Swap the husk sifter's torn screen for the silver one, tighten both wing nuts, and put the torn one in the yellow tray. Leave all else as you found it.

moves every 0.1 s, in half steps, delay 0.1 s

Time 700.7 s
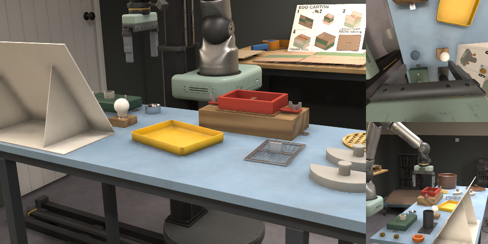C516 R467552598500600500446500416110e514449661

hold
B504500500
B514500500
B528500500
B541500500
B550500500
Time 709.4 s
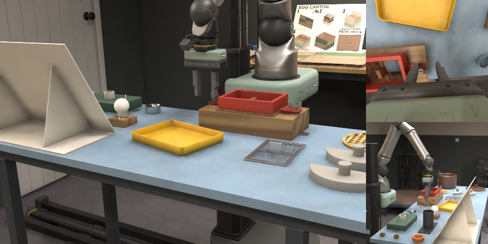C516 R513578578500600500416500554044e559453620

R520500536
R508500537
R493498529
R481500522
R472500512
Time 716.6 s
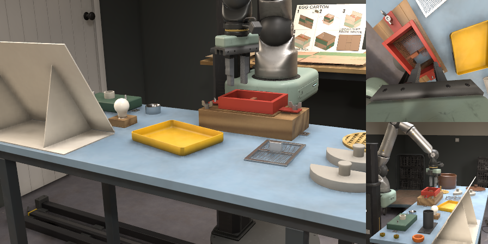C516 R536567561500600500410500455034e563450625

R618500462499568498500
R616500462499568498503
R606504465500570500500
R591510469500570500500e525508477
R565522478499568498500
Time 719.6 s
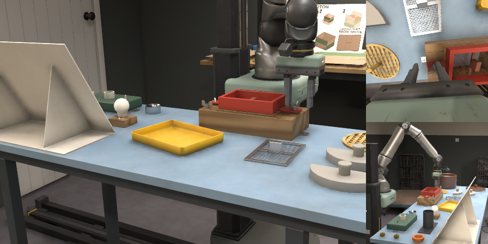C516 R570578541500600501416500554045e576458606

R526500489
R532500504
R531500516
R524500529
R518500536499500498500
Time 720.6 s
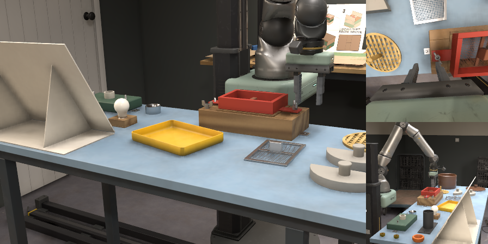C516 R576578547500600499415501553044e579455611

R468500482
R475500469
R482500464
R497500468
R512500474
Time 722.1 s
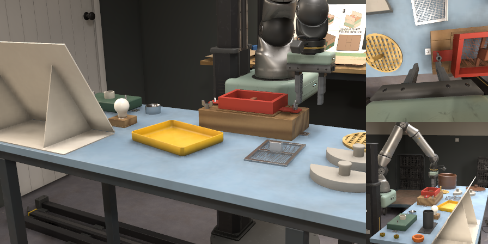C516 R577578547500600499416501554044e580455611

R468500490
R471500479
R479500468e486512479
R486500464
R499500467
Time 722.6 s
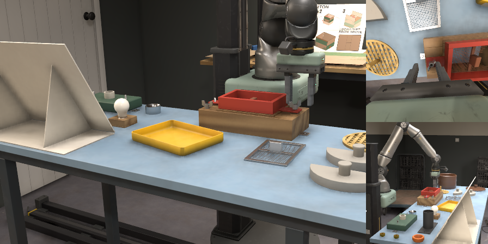C516 R570578544501600500416500554045e576457609

R514500475
R525500485
R532500495
R532498510
R527498524
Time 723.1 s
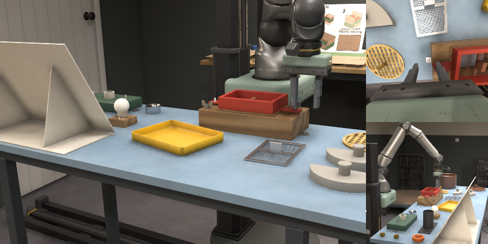C516 R574578539500600500416500554045e578458605

R519500532
R512500538
R496500532
R484500525
R475500515
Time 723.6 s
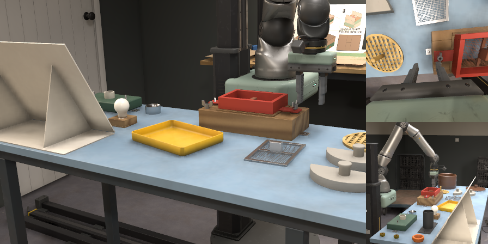C516 R578578546500600499416501554044e579455611

R468500503
R467500486
R472500474
R482500465
R494500464
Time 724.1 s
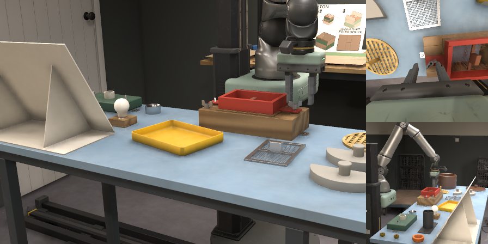C516 R571578545500600500416500554045e577456610

R507500471
R517500479
R526500489
R533498499
R533498514
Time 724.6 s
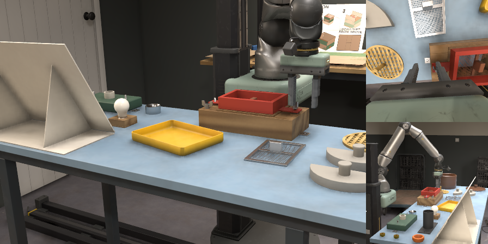C516 R572578539500600500416500554045e578458605

R528500526
R518500535
R506500538
R492500531
R481500522
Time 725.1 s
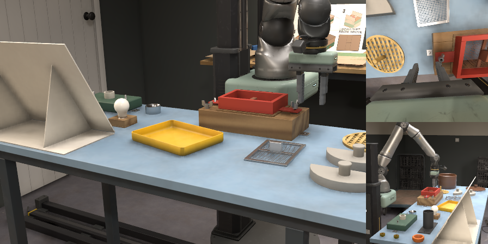C516 R578577545500600499416500554045e580456610

R472500512
R466500497
R469500484
R474500472
R487500466
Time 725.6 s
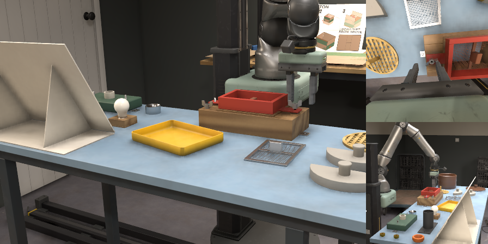C516 R571577546500600500416500554045e577455611

R495500468
R501500481
R500500494
hold
hold
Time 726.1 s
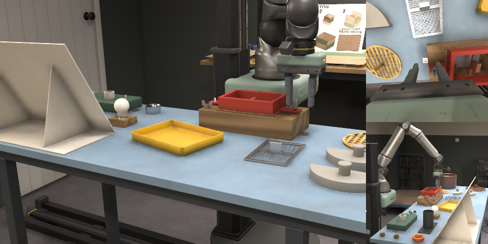C516 R570577540500600500416500554045e577458606

R497506513
R495510526500500500493
R493510529
R494508522500500500493
R496504516
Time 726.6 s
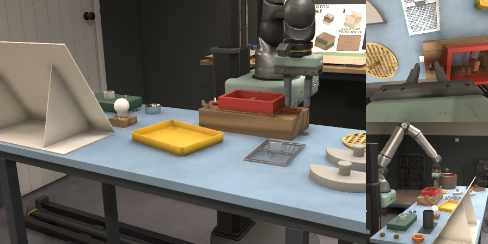C516 R569579544500600500416500554038e576457608

R498502509
R499502504
R499502502500500500470
hold
hold
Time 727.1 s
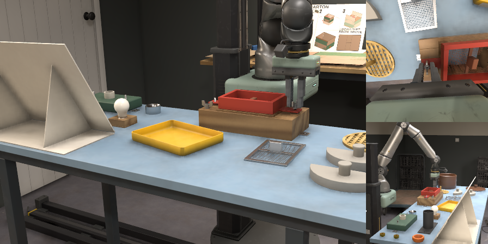C516 R568580547500600500416500554013e576456609

hold
R500500500500494500500
R500500500500462500500
R500498500500426500500
R500496500500412500500
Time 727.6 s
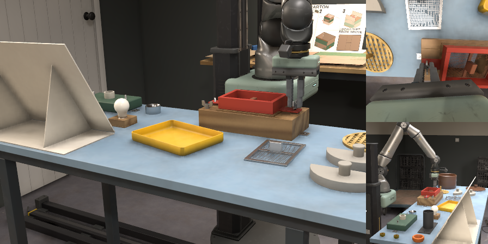C516 R568580547500600500410500543013e575456609

R500494500500416500500e474498505
R500496500500448500500
R500498500500482500500
hold
hold
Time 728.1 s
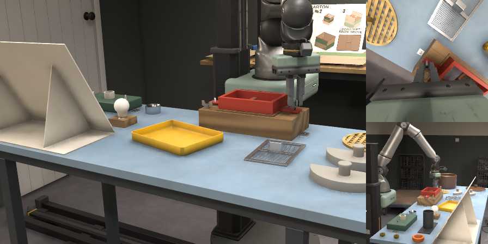C516 R568579547500600500401500487013e571456610

R500488500
R498478499500494500500
R491476488500468500500
R482482474500440500500
R478494465500426500500
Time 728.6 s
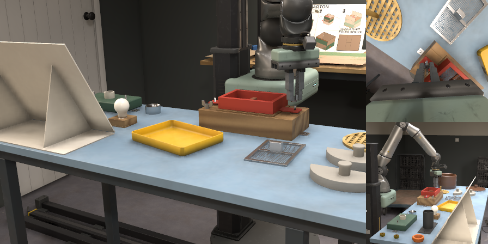C516 R567575545500600500404500470013e570455612

R477508463500424500500
R479524470500424500500
R486532479498430501500
R493532489498458501500
R499528496500486500500
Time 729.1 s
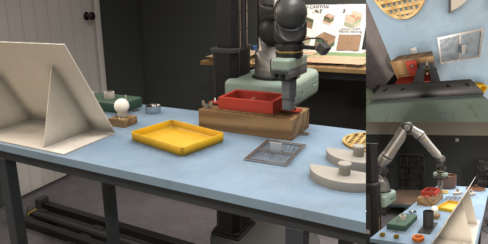C516 R562580537500600500444500417013e563460605

R500520500
R500512500
hold
R500502500
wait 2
R500502500500500500515
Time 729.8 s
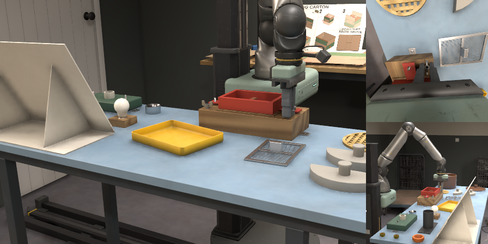C516 R562583537500600500446500416013e562462602

hold
hold
hold
R500480500
R500448500
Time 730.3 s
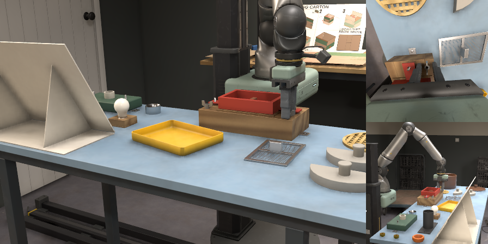C516 R562583537500600500446500416028e562462602

R493430521
R482434557
R472454588
R464478605
R464494605
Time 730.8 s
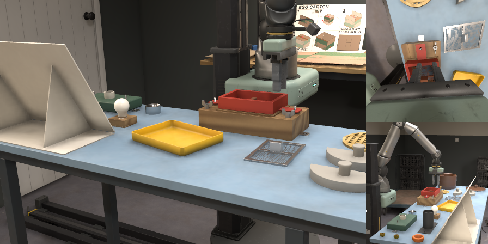C516 R557568551500600500446500416028e564453618

R469500598
R474508580500500500503
R480518557
R488518532
hold
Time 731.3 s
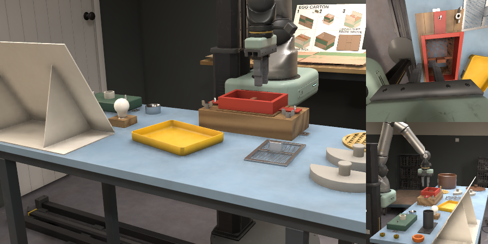C516 R550570572500600499446499416028e568447634

R501502502
hold
hold
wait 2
R500522500
R502544499
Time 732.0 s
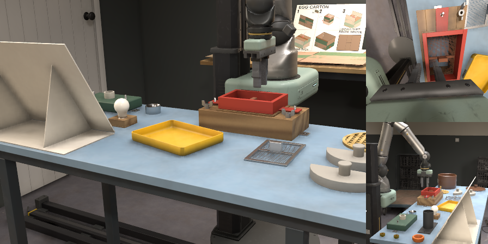C516 R550571573500600499446500416031e567447634

R502544499
R500530500
R498516501
R498508501
hold
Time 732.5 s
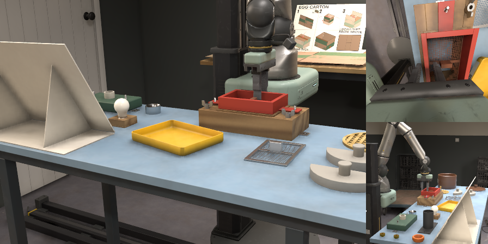C516 R550580573500600500446500416031e564450627

R500500500
R500500500502500499469
hold
hold
R500500500
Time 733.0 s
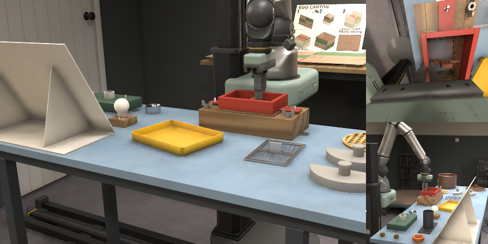C516 R550580573500600500446500416010e564450626

hold
hold
R500490500
R500478500
R500468500
R496460501499506502500
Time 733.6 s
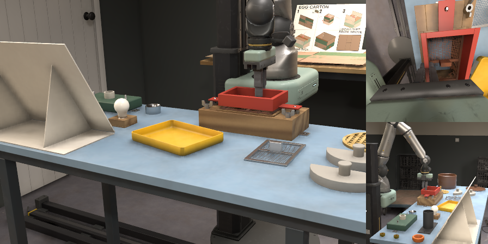C516 R550578573501600501446501416010e564449628

R474452509499534502500
R446450521500566500500
R420466532500580500500
R407486538500580500500
R399496540500580500500
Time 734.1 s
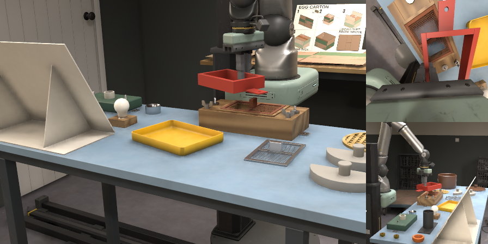C516 R537567578500600500412500452010e567447637

R399500540501582502500
R399504540501582502500e465506493
R401510539501580502500e458510489
R412532536500580500500
R431556527501574502500
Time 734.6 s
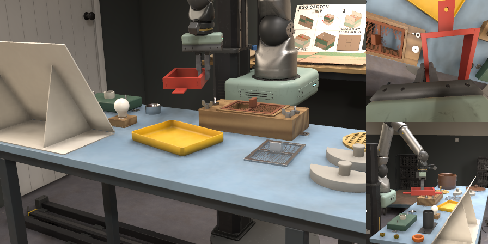C516 R509569589501600500404501528010e559448635

R459574515501546502500
R487580506
R502570499
R502550499501500502500
R502526501
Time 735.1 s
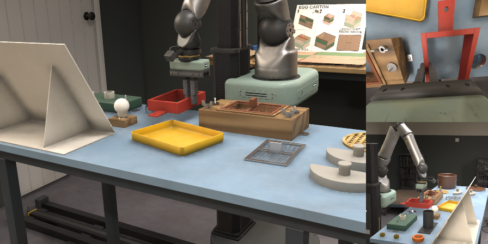C516 R502588592501600500416500554010e546455624

hold
hold
hold
R499510498
R499520498
R500522500
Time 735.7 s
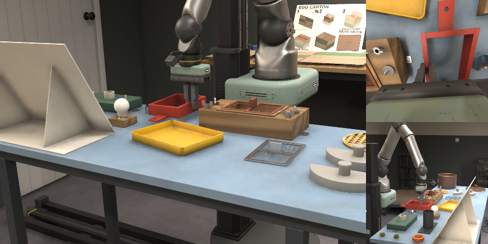C516 R502591592500600500416500554010e543457622

R501518502
R500512500
R500508500
R500504500
hold
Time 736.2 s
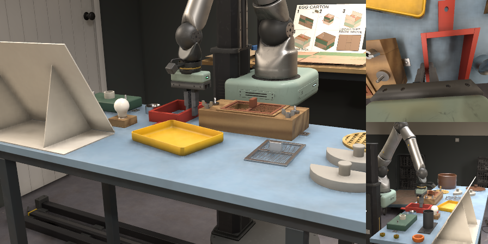C516 R502595592500600500416500554010e541459619

hold
R500502500500500500521
hold
hold
hold
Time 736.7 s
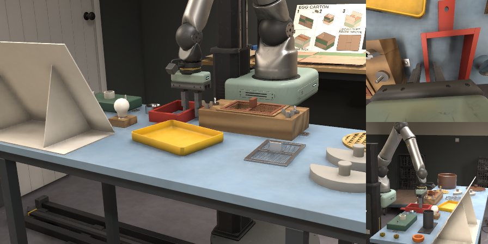C516 R502596592500600500416500554031e540459619

R500496500
R500472500
R498444501
R500424500
R505416496
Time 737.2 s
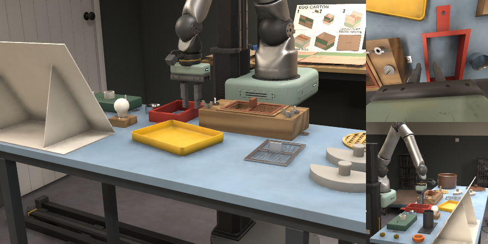C516 R502587592500600500416500554031e544456622

R528416480
R555424460
R580446443
R594472433
R598490428
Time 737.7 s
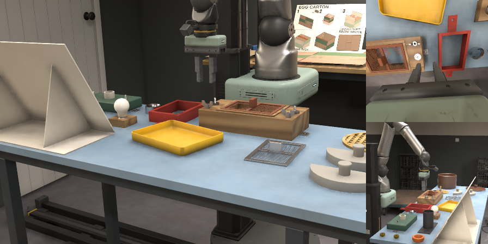C516 R516568582499600500416500554031e560449632

R599498429
R592502435
R580508443e506506476
R557520458
R536530474
